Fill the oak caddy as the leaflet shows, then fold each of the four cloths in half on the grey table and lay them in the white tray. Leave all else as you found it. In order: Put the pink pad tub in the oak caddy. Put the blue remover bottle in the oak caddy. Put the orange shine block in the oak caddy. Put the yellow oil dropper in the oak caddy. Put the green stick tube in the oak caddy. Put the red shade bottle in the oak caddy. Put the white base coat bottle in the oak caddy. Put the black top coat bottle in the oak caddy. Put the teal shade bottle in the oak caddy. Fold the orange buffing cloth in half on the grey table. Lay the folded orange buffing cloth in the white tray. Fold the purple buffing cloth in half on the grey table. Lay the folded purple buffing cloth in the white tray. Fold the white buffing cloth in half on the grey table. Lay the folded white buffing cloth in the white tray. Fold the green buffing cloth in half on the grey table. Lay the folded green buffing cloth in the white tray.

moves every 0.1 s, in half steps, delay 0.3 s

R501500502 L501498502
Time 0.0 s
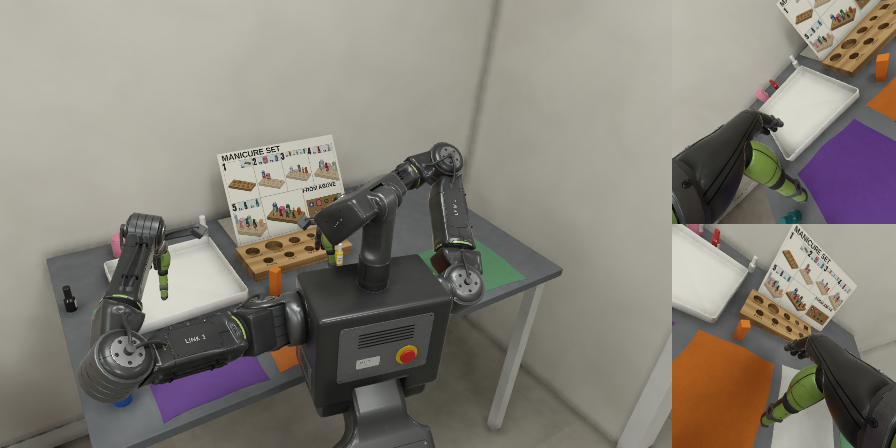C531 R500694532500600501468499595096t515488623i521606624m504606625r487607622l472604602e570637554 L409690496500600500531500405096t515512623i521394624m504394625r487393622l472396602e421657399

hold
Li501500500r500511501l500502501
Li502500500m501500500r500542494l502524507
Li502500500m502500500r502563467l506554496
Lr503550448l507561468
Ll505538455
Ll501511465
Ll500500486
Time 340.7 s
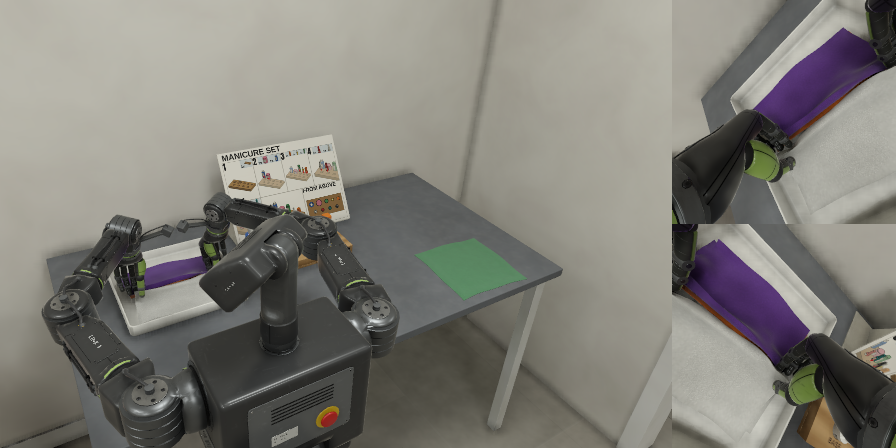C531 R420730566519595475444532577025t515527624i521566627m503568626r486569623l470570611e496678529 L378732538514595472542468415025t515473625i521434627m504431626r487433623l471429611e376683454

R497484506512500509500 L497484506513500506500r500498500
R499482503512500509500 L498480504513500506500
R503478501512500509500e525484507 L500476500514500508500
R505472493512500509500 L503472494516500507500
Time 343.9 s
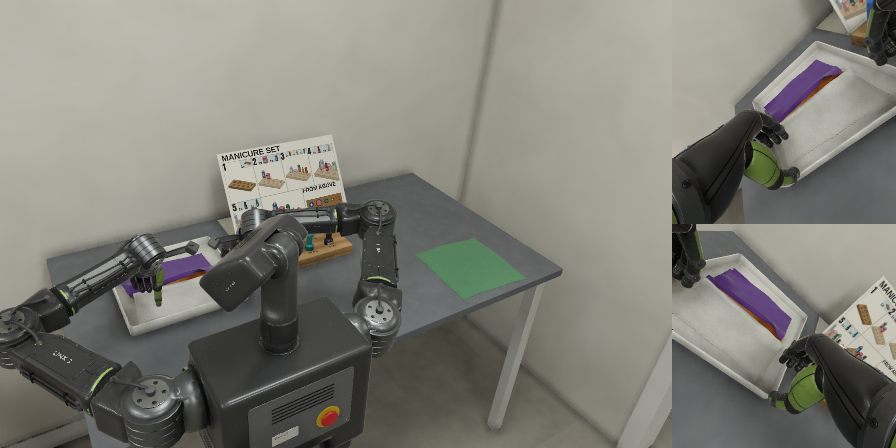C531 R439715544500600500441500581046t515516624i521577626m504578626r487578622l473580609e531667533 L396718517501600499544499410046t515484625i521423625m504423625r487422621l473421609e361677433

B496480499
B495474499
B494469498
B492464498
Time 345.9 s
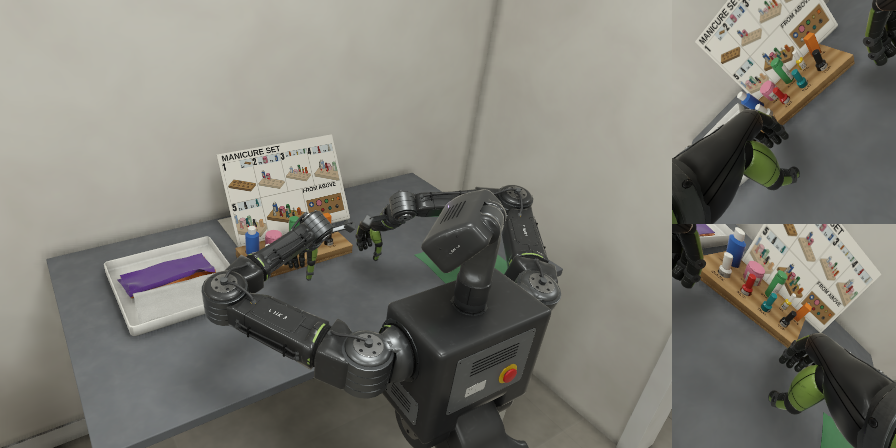C531 R535715577500600500444500583046t515516624i521577626m504578626r487578622l473580609e627667563 L492718551501600499541499409046t515484625i521423625m504423625r487422621l473421609e454677468

B485433496
R499498498502500499500 B486435497
B487437497
B487440497
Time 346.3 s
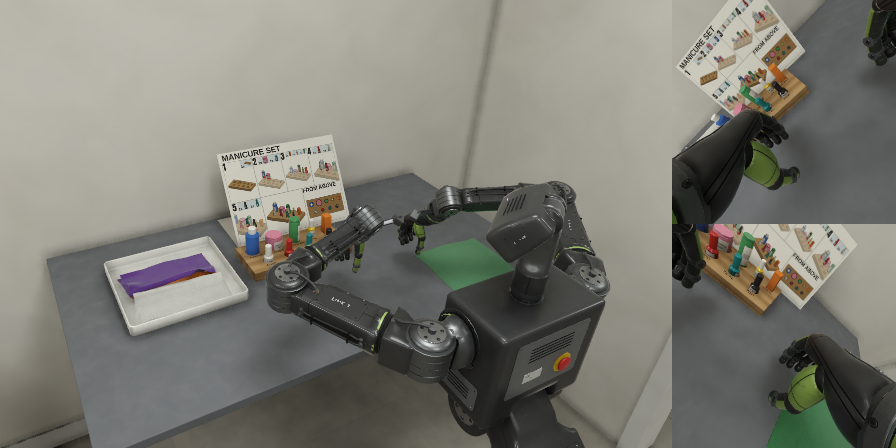C531 R563715585499600500445500583046t515516624i521577626m504578626r487578622l473580609e659667572 L519717560500600499540499408046t515484625i521423625m504423625r487422621l473421609e484677478

B488444498
B489447498
B490451498
B491456498
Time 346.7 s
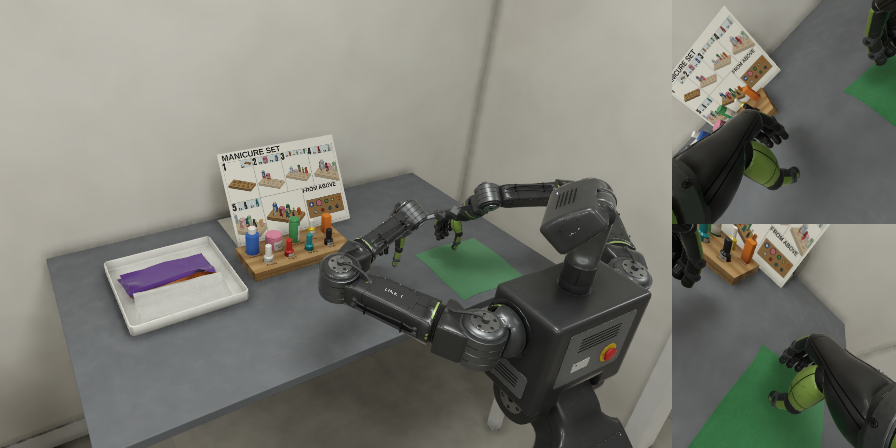C531 R595716595500600501446499584046t515516624i521577626m504578626r487578622l473580609e686667579 L551718570500600499539499408046t515484625i521423625m504423625r487422621l473421609e512677488

B492461498
B493467498
L498498497 B494472498
B495477499
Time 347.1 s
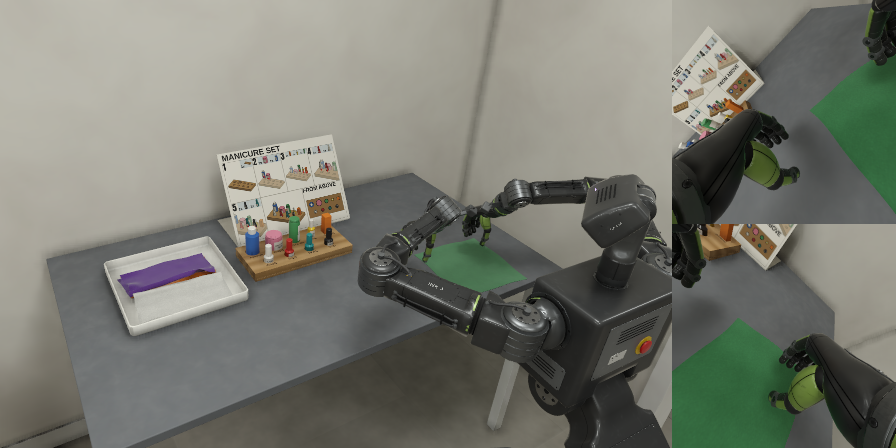C531 R617715602500600501446499584046t515516624i521577626m504578626r487578622l473580609e708667585 L573718577500600499539499408046t515484625i521423625m504423625r487422621l473421609e533677495

B496482499
B497488499
B499494500
hold
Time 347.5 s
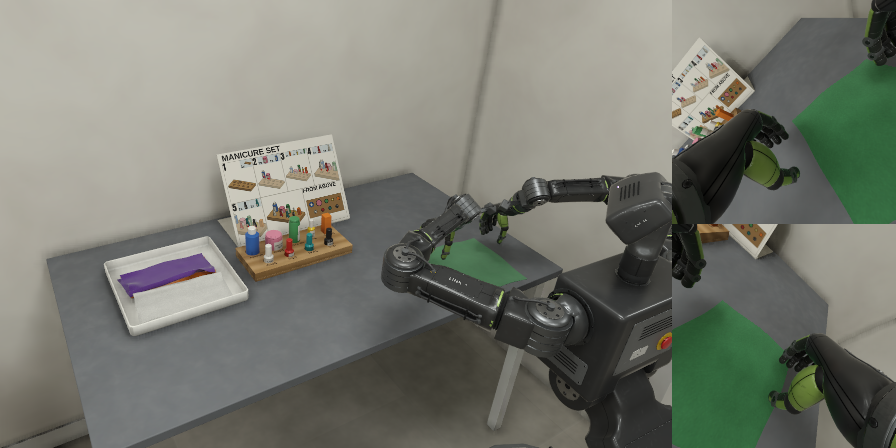C531 R630715605500600501446499584046t515516624i521577626m504578626r487578622l473580609e721667588 L586718581500600499538499408046t515484625i521423625m504423625r487422621l473421609e545677499

hold
hold
hold
hold
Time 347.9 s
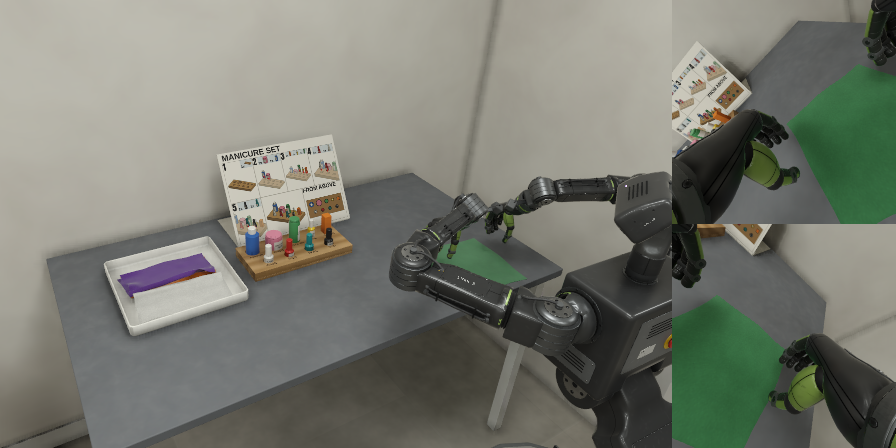C531 R633715606500600501447499584046t515516624i521577626m504578626r487578622l473580609e724667589 L589717582500600499538499408046t515484625i521423625m504423625r487422621l473421609e549677500

hold
hold
R502500499 L502500499
R504508502 L505508501
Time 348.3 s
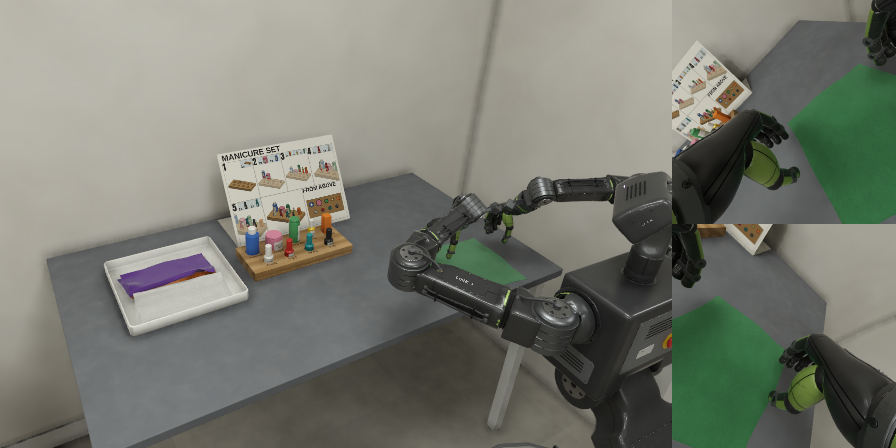C531 R633715606500600501447499584046t515516624i521577626m504578626r487578622l473580609e724667589 L589718582500600499538499408046t515484625i521423625m504423625r487422621l473421609e548677500

R507520505 L507520505
R510532510 L512534509
R513542515 L515542510
R513546515 L513546511
R510546510501500502500 L511546507
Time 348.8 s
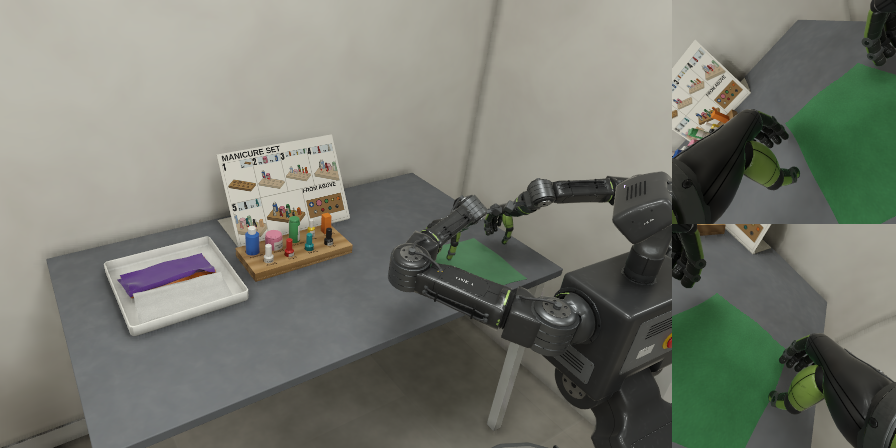C531 R634718607500600501446499584046t515516624i521577626m504578626r487578622l473580609e725668589 L589720582500600499538499408046t515484625i521423625m504423625r487422621l473421609e549678501

R506542503 L506542503
R504536500 L502536499
R502526499 L499528498
R501520497e498506501 L499520498
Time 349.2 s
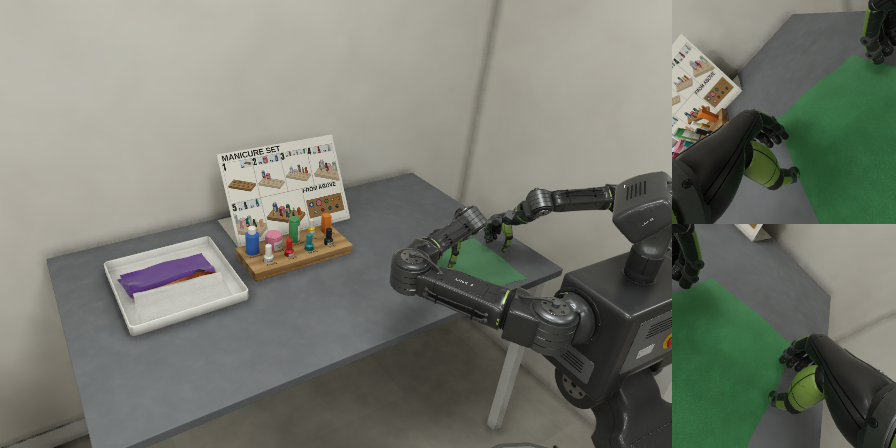C531 R636728610500600501446499584046t515516624i521577626m504578626r487578622l473580609e727674590 L592730585500600499538499408046t515484625i521423625m504423625r487422621l473421609e550683504

R501512497e496498500 L499512498
R499506498e498502501 L501508497e502500503
R499504498e498504501 L501506497e501496502
R499502498 L502502499
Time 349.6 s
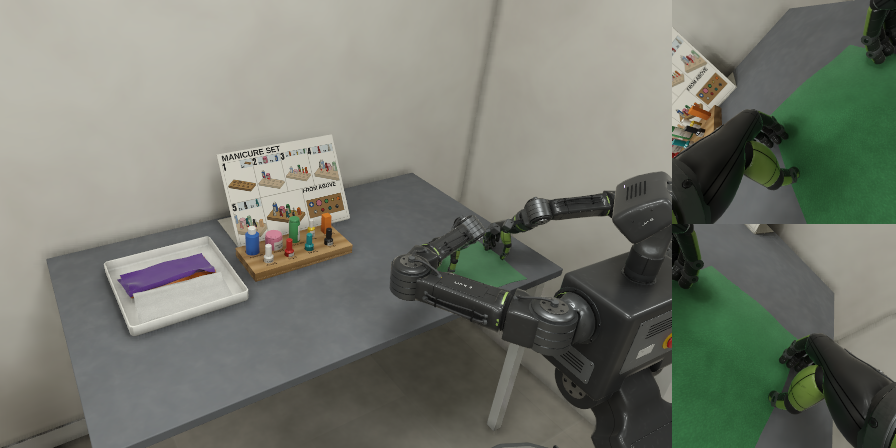C531 R637734611499600501447499584046t515516624i521577626m504578626r487578622l473580609e728677590 L592736585501600499538499408046t515484625i521423625m504423625r487422621l473421609e551687504

R501502497
hold
R502500499
hold
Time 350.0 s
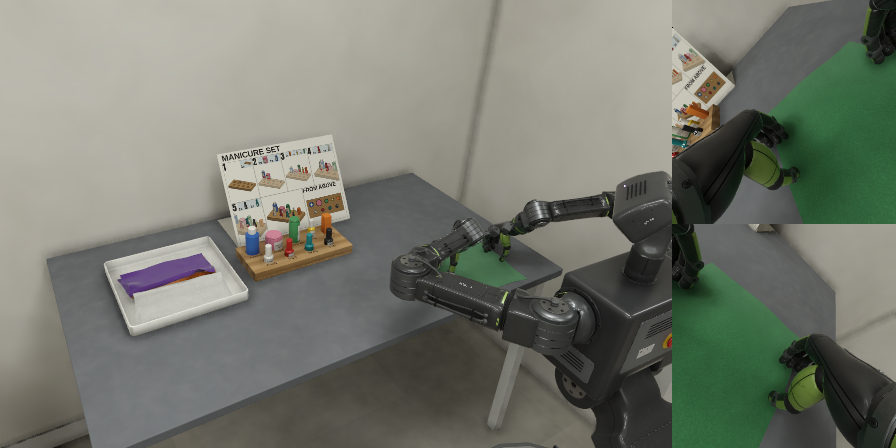C531 R636736611499600501446499584046t515516624i521577626m504578626r487578622l473580609e727677590 L592738585501600499538499408046t515484625i521423625m504423625r487422621l473421609e551687504

Rm500499500
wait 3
R501500497 Lm501500500
Rm499499500 L499500498
Rm499499499
hold
hold
Rt500505500i500494500m500496501r500494500l500494500 Lt500494500i500505500m500505500r500505500l500504500
Rm501496501
Rt500505500i500493500m501496501r500494499l500494500 Li500505500r500505500l500504500
Rt500505500i500493500m500494500r500494499l500495500 L501500497t500495500i500506500m499505500r500505500l500504500
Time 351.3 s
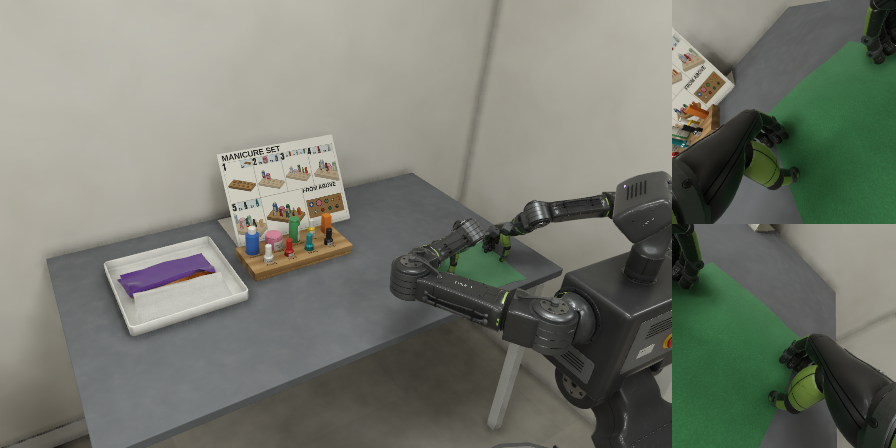C531 R636736611499600501446499584045t515516624i521577626m503576625r487578622l473580609e727678590 L592738585501600499538499408046t515484625i521423625m505423625r487422621l473421609e551687504

Ri500493500r500494500l500495500 Lt500495500i500506500m499505500r500505500l500504500
Rt500505500i500492499m500493499l500495500 Lt500495500i500507500m500505500r500505500l500505500
Rt500505499i500492499m500493499r500495500l500495500 Lt500495500i500508500m500505500r500505500l500505500
Rt500506500i500493500m500494500r500495500l500495500 Lt500495500i500508499m500505500r500505500l500505500
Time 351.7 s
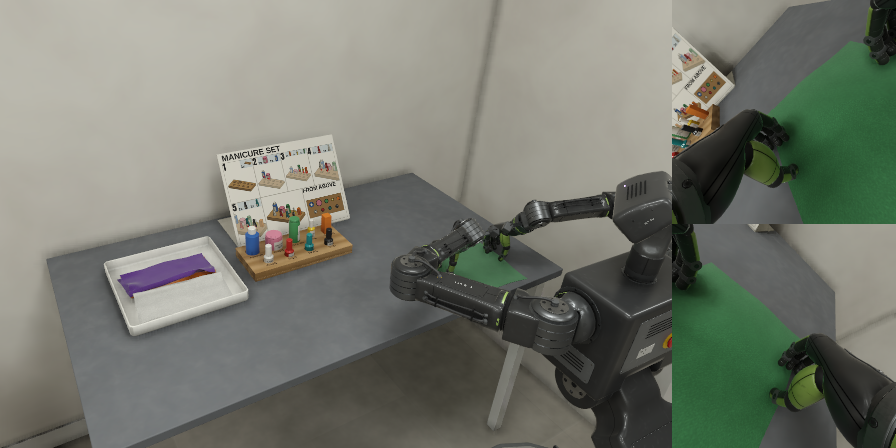C531 R636736611499600501447498585036t515521625i521571626m504574626r487571621l473573609e727677590 L592738585501600499538499408036t515479625i521427626m504428625r487429621l473426609e551687504

Ri500495500m500495500r500495500l500495500 Lt500495500i500510499m500505500r500505500l500505500
Rt500505500i500494500m500495500r500495500l500495500 L501502497t500495500i500509499m500505500r500505500l500505500
Rt500506499i500493499m500494499r500495500l500495500 Lt500494500i500505500m500505500r500505500l500505500
Rt500507499i499493499m500494499r500495500l500495500 Lt500494500i500502499m500505500r500505500l500506500
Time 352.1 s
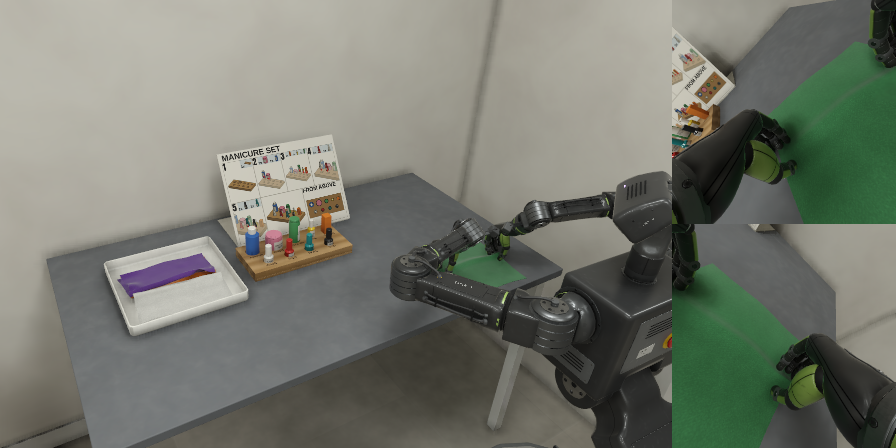C531 R636736611499600501446499584024t515525624i521562626m504566625r487564622l473567609e727678590 L592738585501600499538499408024t515472625i521432626m504434625r487435621l472432609e551687504

Rt500506500i499493500m500495500r500495500l500495500 Lt500494500m500505500r500505500l500506500
Rt500505500i500494499m500496500r500494500l500495500 Lt500494500m500505500r500505500l500506500
Rt500504500i500492498m500495500r500494500l500495500 Lt500493499m500506499r500505500l500506500
Rt500505500i500493498m500495500r500494500l500495500 Lt500492499m500506500r500505500l500506500
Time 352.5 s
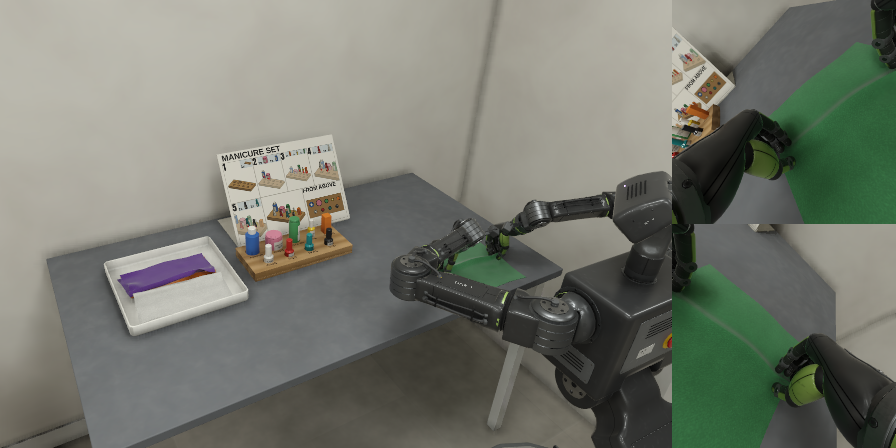C531 R636736611499600501447499584012t515531624i521557626m504560625r487558622l473560609e727677590 L592738585501600500538499408013t515466625i521436626m504441625r487442622l472438609e551687504

Rt500506500m500495500r500495500l500495500 Lt500491499m500505500r500505500l501506500
Rt500507500i500499500m500495500l500495500 Lt500494499m500505500r500505500l501505500
Rt500505499m500494499 Lt500494498i500502499m500501499r500499500l501499500
Rt500506498i499497499m501498499 Lt501488496i499506499m500502499r500499500
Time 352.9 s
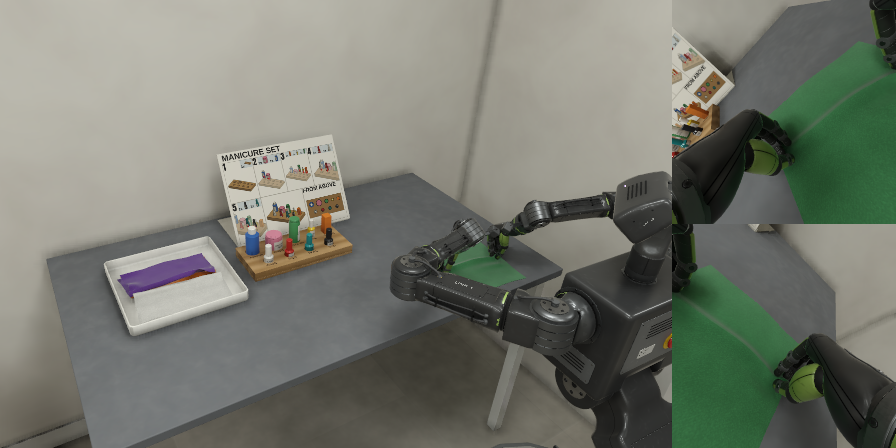C531 R636736611499600501447498584003t515535625i521552626m504554625r487551622l473554609e727678590 L592738585501600499538499408005t515462625i521436626m504447625r487448622l472446610e551687504

Rt500513496i499493497m501496498 Lt501481493i499509498m501503498
Rt501519494i499490496m501495497 Lt502482492i499510497
Rt502523492i499488495m500494497 Lt500488494m500504498
Lt500490495
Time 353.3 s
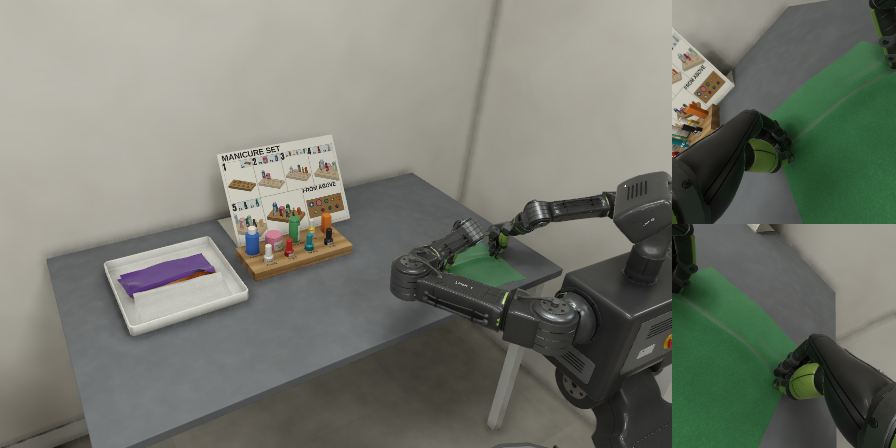C531 R636736611499600501446499584001t515536626i521551626m503552626r487547622l473549609e727677590 L592738585501600499538499408000t515458625i521438625m504451625r487450622l473448610e551687504

Li500507498
hold
Lm501502499
hold
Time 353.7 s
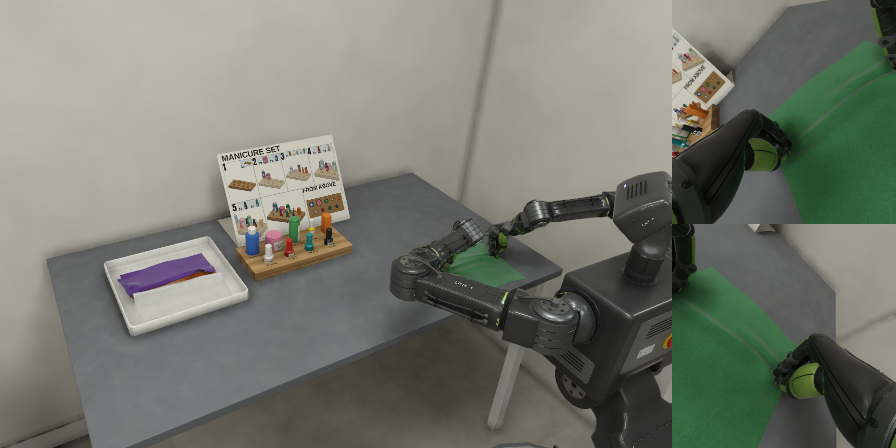C531 R636736611499600501446499584000t515539625i523551626m504550625r487547622l473549609e727677590 L592739585501600499538499408000t516450622i521440625m504452624r487450622l473447610e551687504

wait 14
L502494499
L502488499
L502482499
L499482498
L499486498
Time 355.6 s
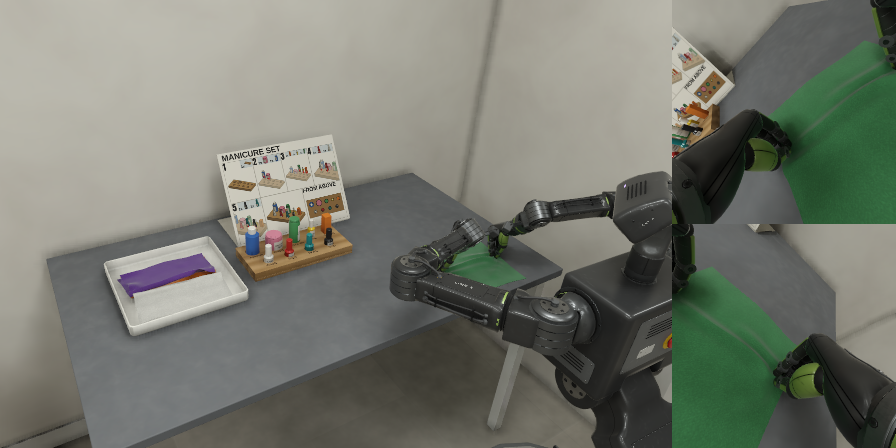C531 R636736611499600501446499584000t515539625i523551626m503550625r487547622l473549609e727677590 L592738585501600499538499408000t516449622i521440625m504453624r487450622l473447610e551687504

hold
Lt499498499i500503499m500499500r500499500
Lt499503502i499500500m500498501
Lt499504501i500499500
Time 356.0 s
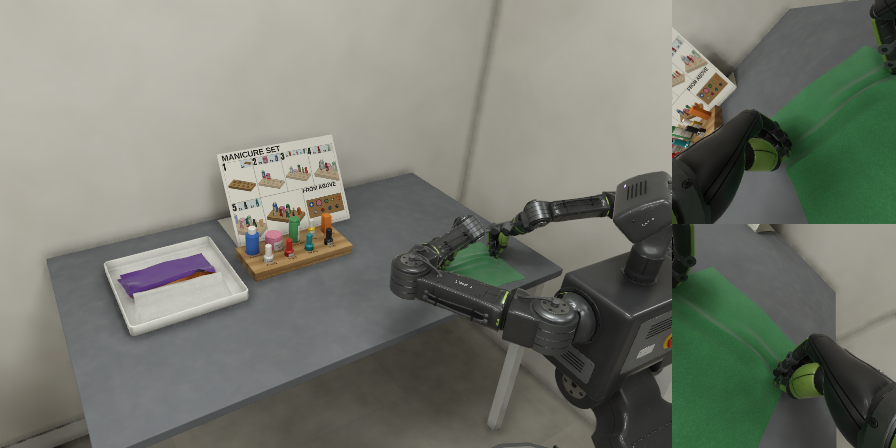C531 R636736611499600501446499584000t515539625i523551626m503550625r487547622l473549609e727677590 L592735585501600499538499408000t516449622i521440625m504453624r487450622l473447610e551685504

Lt499511502i500496501m499492502r500493501l498493501
L500496500t498524503i500488501m499482502r500486501l497483501
Lt499527502i500484500m500470502r500474500l500475500
L502496499t499524500m500481499r500481499
Li500493499m500488498r500488499
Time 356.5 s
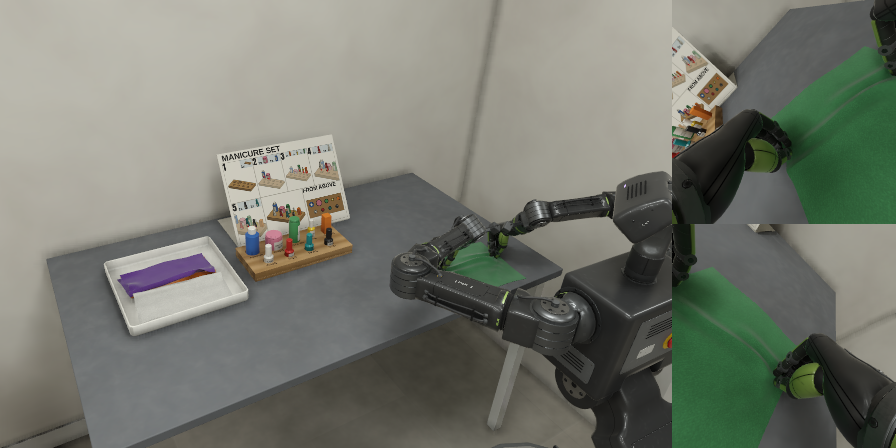C531 R636736611499600501446499584000t515539625i523551626m503550625r487547622l473549609e727677590 L592735585501600499538499408000t517453623i521438625m504450625r487447622l472446610e551685504

Lm500496499r500495499l501496499
L499500498t500502500i500499500
hold
L501502497
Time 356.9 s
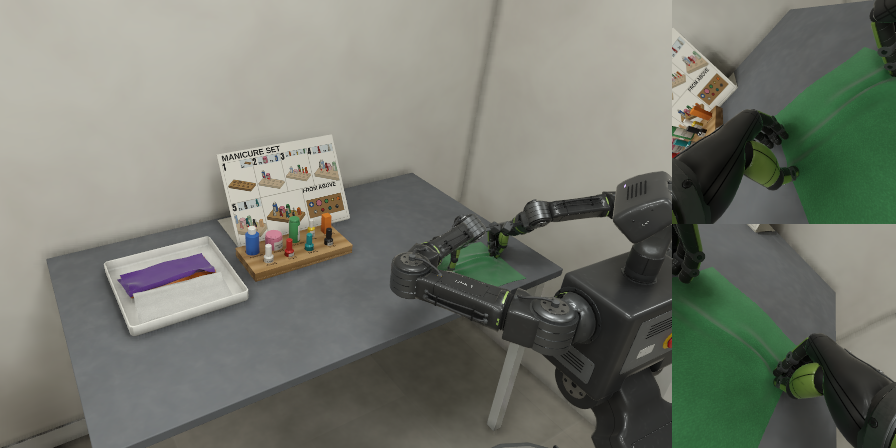C531 R636736611499600501446499584000t515539625i523551626m503550625r487547622l473549609e727677590 L592735585501600499538499408044t515483625i521423625m504424625r487424622l472421610e551685504

L502502499
L502502499
L500502500
L499504498
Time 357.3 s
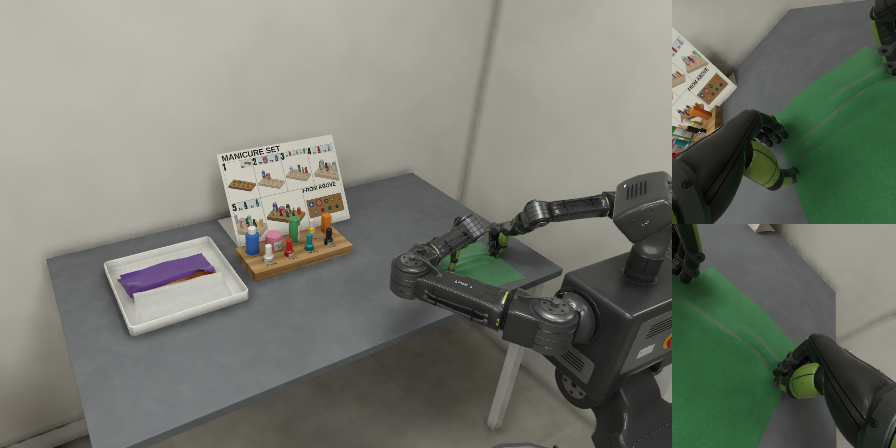C531 R636736611499600501446499584000t515539625i523551626m503550625r487547622l473549609e727677590 L592735585501600499538499408048t515485624i521422625m504422625r487421621l473420609e551685504

hold
hold
L502500499
hold
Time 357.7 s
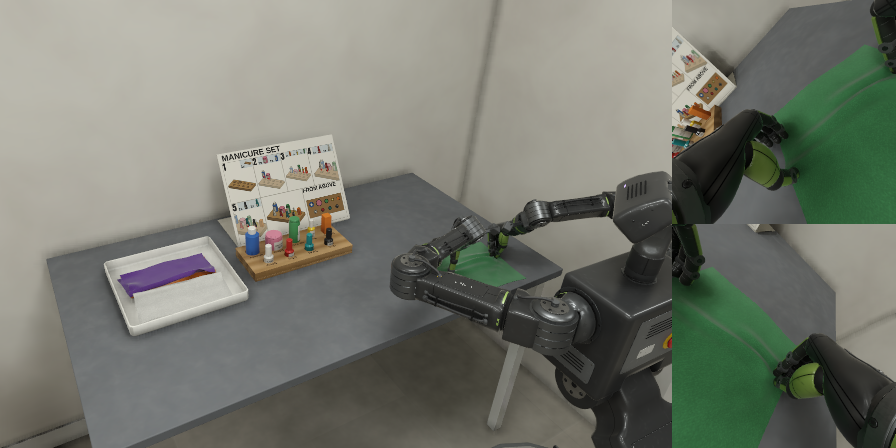C531 R636736611499600501446499584000t515539625i523551626m503550625r487547622l473549609e727677590 L592736585501600499538499408048t515485625i521422625m504421625r487421621l473420609e551686504

hold
L503502498501500502500
L505504497
L503506498
L502506499
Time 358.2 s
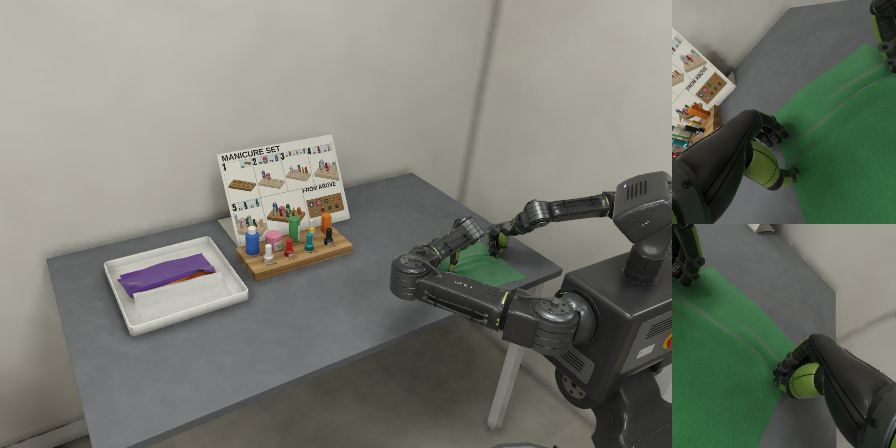C531 R636736611499600501446499584000t515539625i523551626m503550625r487547622l473549609e727677590 L592737585501600499538499408048t515485625i521422625m504421625r487421621l473420609e551686504

L500504500
L500502500
hold
hold
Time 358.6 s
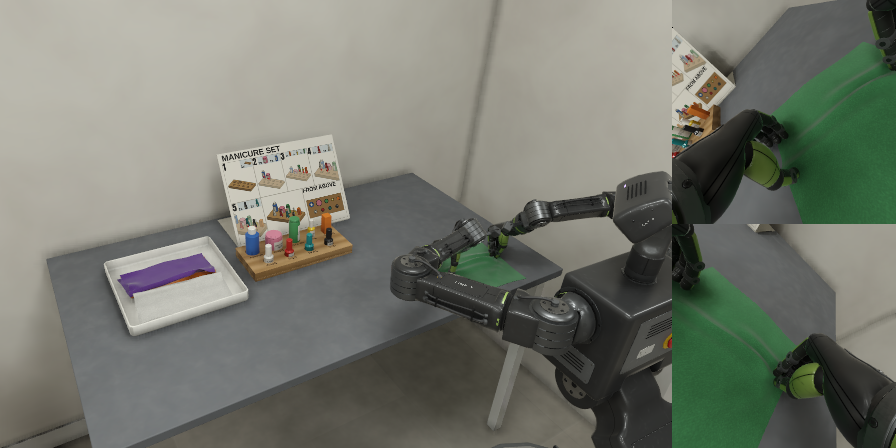C531 R636736611499600501446499584000t515539625i523551626m503550625r487547622l473549609e727677590 L593738585500600499538499408048t515485625i521422625m504421625r487421621l473420609e551687504

hold
L501500497502500499500
L501500497503500501500
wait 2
Lt501500500
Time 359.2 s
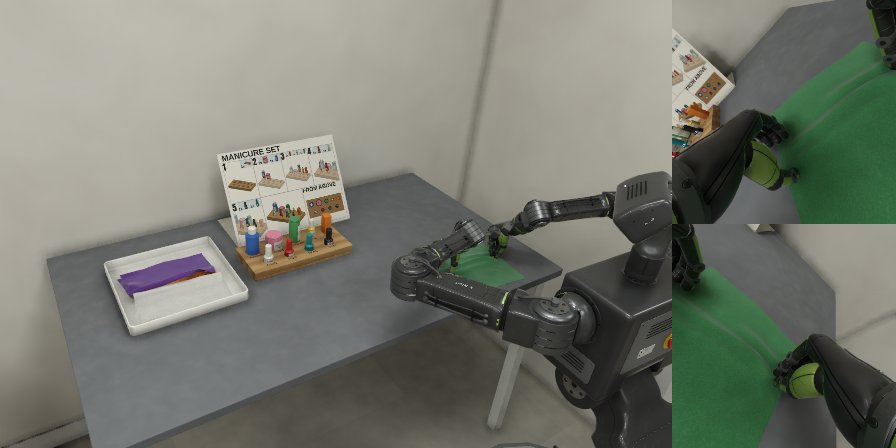C531 R636736611499600501447499584000t515539625i523551626m503550625r487547622l473549609e727677590 L593738585500600500538500408048t515485625i521422625m504422625r487421621l473420609e551687504

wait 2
Lt500495500i500505500m500505500r500505500l500504500
hold
Li500505500m500505500r500505500l500504500
Lt500495500i500505500m500505500r500505500l500504500
Lt500495500m500505500r500505500l500504500
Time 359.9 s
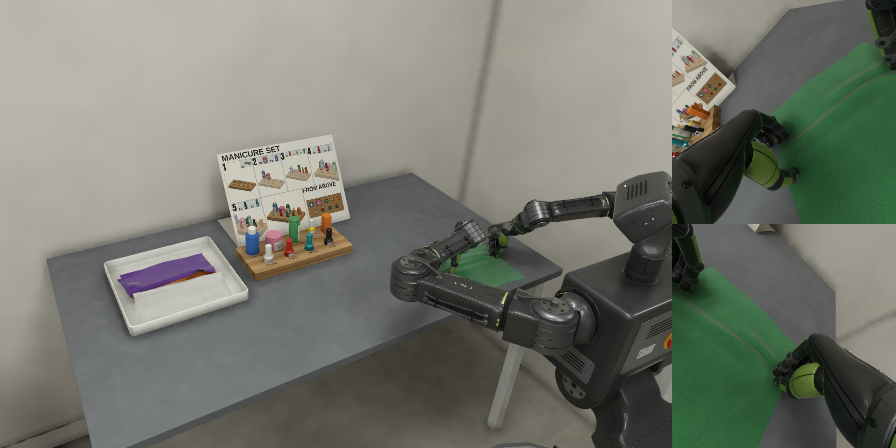C531 R636736611499600501447499584000t515539625i523551626m503550625r487547622l473549609e727677590 L593738585500600500538501408046t515484625i521424625m504424626r487423621l473422609e551687504

Lt500499500i500505500m500505500r500505500l500504500
Li500505500m500506500r500505500l500505500
Li500505500m500506500r500504500l500505500
Li500505500m500506500r500504500l500505500
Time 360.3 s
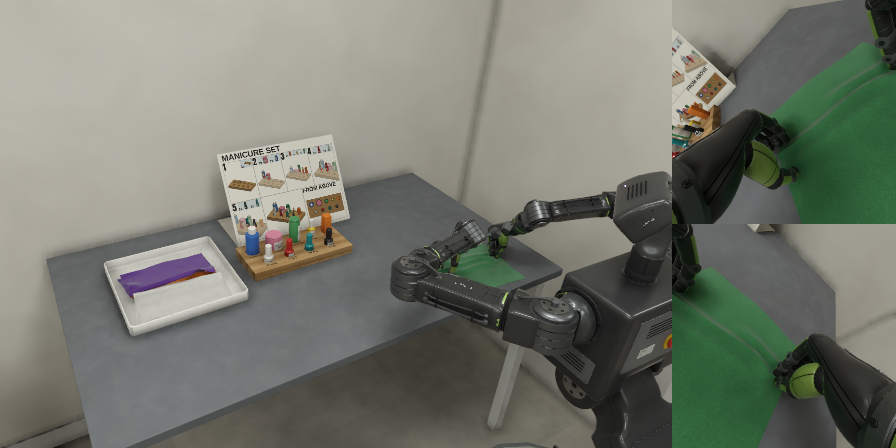C531 R636736611499600501447499584000t515539625i523551626m503550625r487547622l473549609e727677590 L593738584500600500538500408038t514483625i521430625m504430626r487430621l472427609e551687504

Li500505500m500506500r500504500l500505500
Li500505500m500506500r500504500l500505500
Li500505500m500506500r500504500l500506500
Li500506500m500506500r500505500l500506500
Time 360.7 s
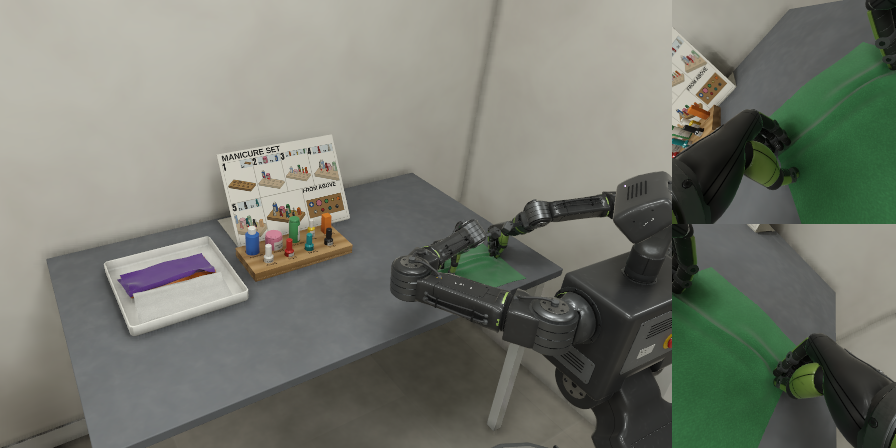C531 R636736611499600501447499584000t515539625i523551626m503550625r487547622l473549609e727677590 L593738585500600500538501408033t514484625i521436625m504436626r487435621l472433609e551687504

L501502497i500506500m500506500r500505500l500506500
Li500507499m500507499r500505500l500506500
Li500508499m500506499r500505500l501506500
Li500507500m500506500r500505500l501506500
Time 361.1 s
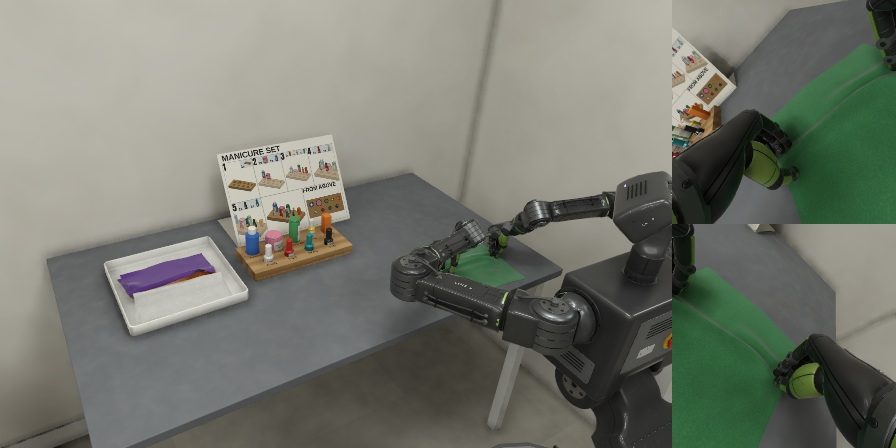C531 R636736611499600501446499584000t515539625i523551626m503550625r487547622l473549609e727677590 L593738585499600501538501408026t515483625i521441626m504444626r487441621l472440609e551687504

Li500506500m500505500r500505500l500506500
Li500506499r500505500
Lt501487499i499504499m500502499r500505500
Lt501480497i499506498m501504498
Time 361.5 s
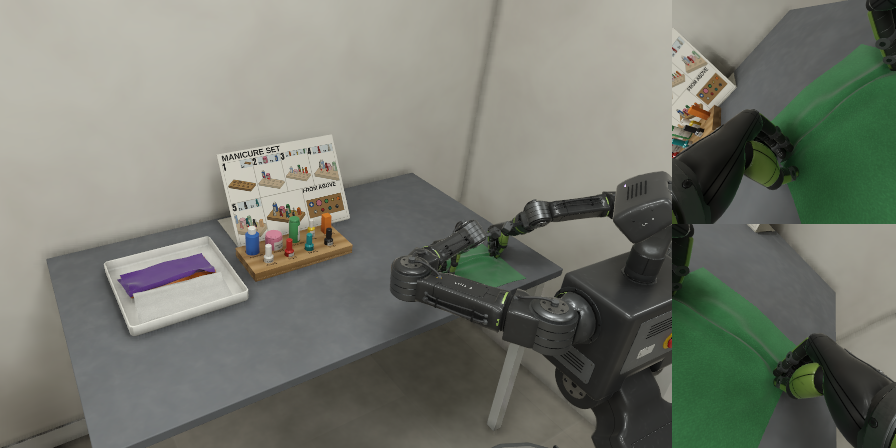C531 R636736611499600501446499584000t515539625i523551626m503550625r487547622l473549609e727677590 L593738585500600501538501408018t515482625i521449626m504451626r487447622l473448610e551687504

Lt502474494i499508496m501505497
Lt502479495i499508497
hold
hold
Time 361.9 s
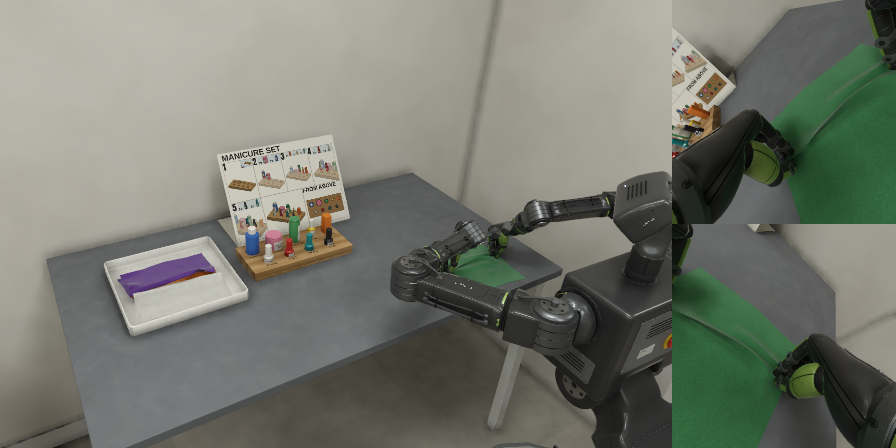C531 R636736611499600501446499584000t515539625i523551626m503550625r487547622l473549609e727677590 L593738584500600501538501408003t515472624i521454624m504455625r487452622l472451610e551687504

Li499509496
Lt500485496
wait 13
R502498499t502522491i497487495m501495498 L499498498t501483494i499511495m500504498
R502494499t502523491 L499494498
R500490500 L499488498
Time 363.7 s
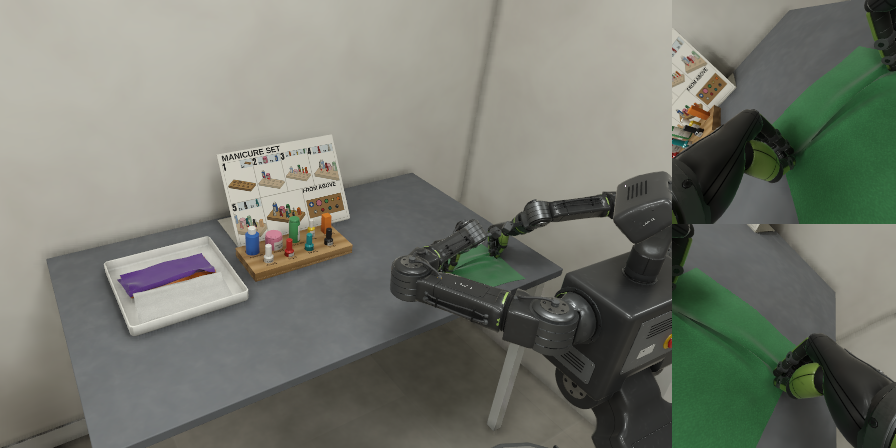C531 R636736611499600501446499584000t515539625i523551626m503550625r487547622l473549609e727677590 L593738585500600501538501408000t516467624i520453625m504455624r487453622l472451610e551687504

R500484500i498487494m501494497 L498482497
R500476500 L500476496t502483494
R501472497t502522491 L501472497
R501470497m500494497 L502470499
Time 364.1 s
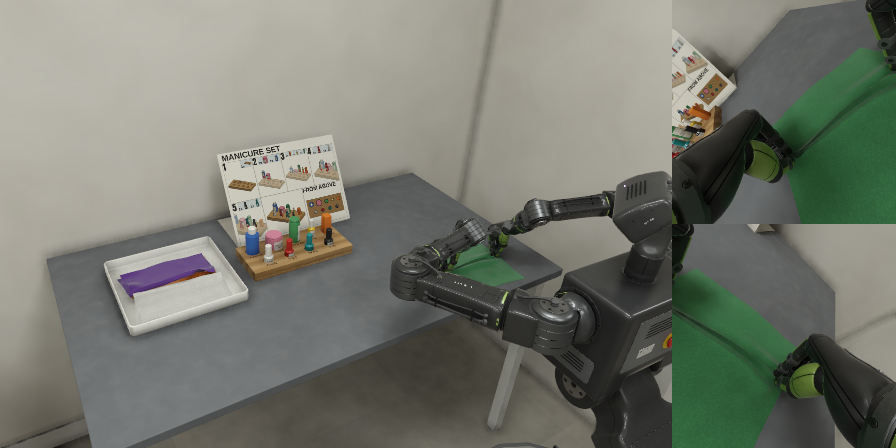C531 R636735611499600501446499584000t515540625i522550626m504550625r487547622l473549609e727677590 L593737585500600500538501408000t515467624i517452625m504455625r487453622l472451610e551687504

R502472499i496488495 L502472499
R500480500
L499494498
hold
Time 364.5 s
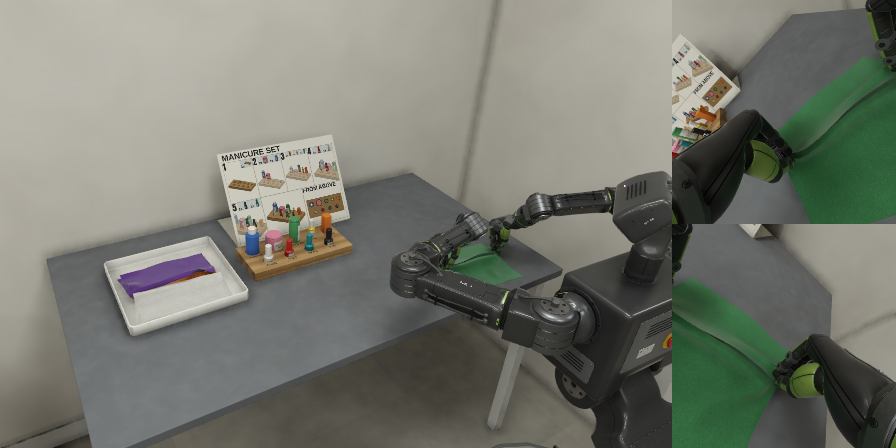C531 R636729611499600501446499584000t515541625i524549625m504550625r487547622l473549609e728675590 L593731585500600501538501408000t515467624i517452625m504455625r487453622l472451610e551684504

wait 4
R501498497
hold
hold
R502486499 L502486499
R500474500 L500472500
R498460501499500498500e497492499 L500458500e501474502
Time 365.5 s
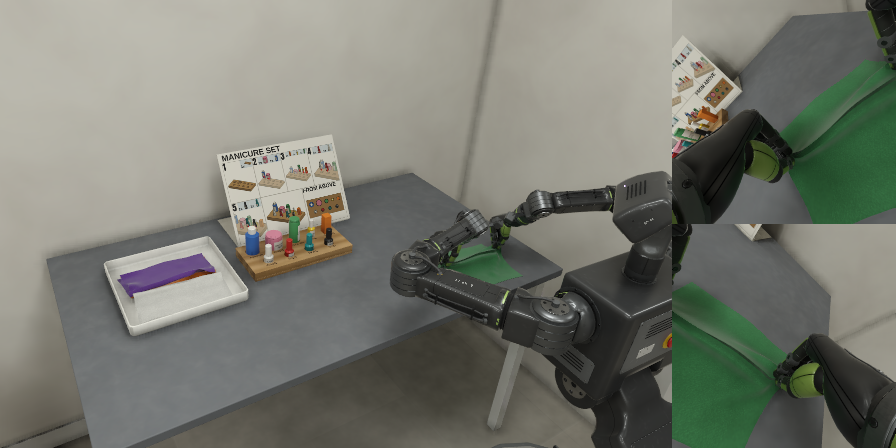C531 R636728611499600501447499584000t514541624i522549625m504550625r487547622l473549609e728674590 L593730585500600501538501408000t515467624i517452625m504455625r487453622l472451610e551684504

R498452501e498474497 L500452500
R499448503e495470496 L500450500499500498500
R498448501e495472496 L498448501
R498450501 L498448504
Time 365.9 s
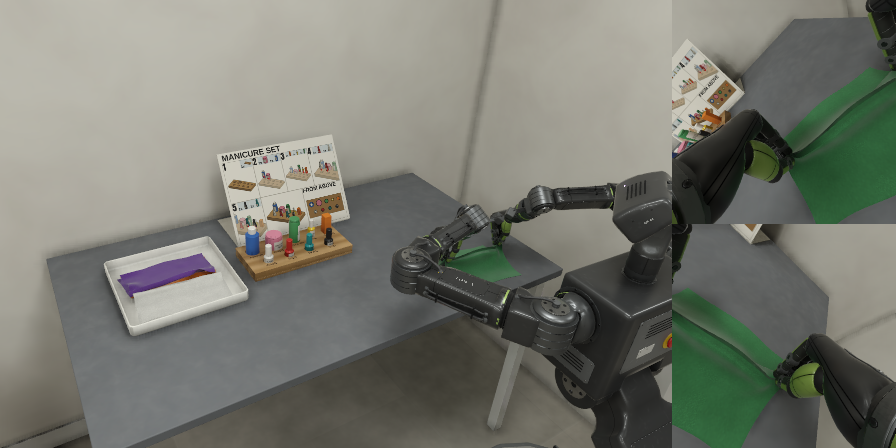C531 R636723611500600501446499584000t514541624i522549625m504550625r487547622l473549609e728673590 L593725585500600501538501408000t515467624i517452625m504455625r487453622l472451610e551681504

R498448504 L499448503
R499448505 L499448503
R498448504 L498448504
R498454504 L497454502
